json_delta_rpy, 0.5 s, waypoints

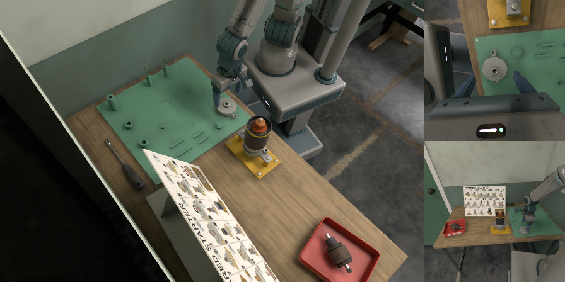R 343 125 76, 0 0 -100, 97 22 0, 85. Camera 701 711 910, -24 -46 -86, -90 44 1

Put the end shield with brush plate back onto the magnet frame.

{"arm": {"position": {"x": 1.1, "y": 0.3, "z": -60.9}, "rotation": {"roll": 0.0, "pitch": -0.1, "yaw": 0.0}}}
